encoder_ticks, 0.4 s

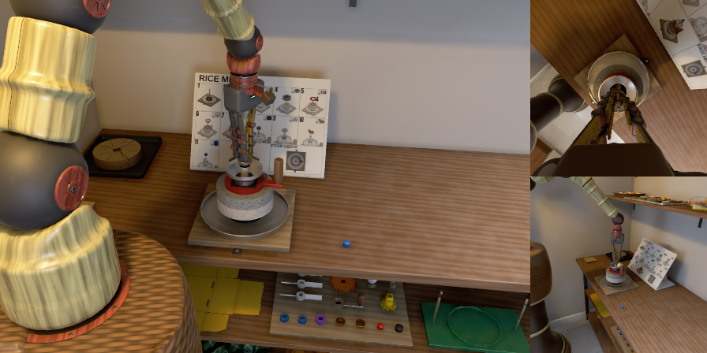R joints 28 29 32 77 0 42 -70, 591 -297 216, 0 0 -100, 67 -75 0, 18. Torso joints 397. Base. Camera -502 -225 840, 84 -9 -54, -11 -99 1
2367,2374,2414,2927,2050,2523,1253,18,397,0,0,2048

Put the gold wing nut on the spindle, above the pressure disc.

2367,2376,2413,2926,2050,2523,1649,29,397,0,0,2048
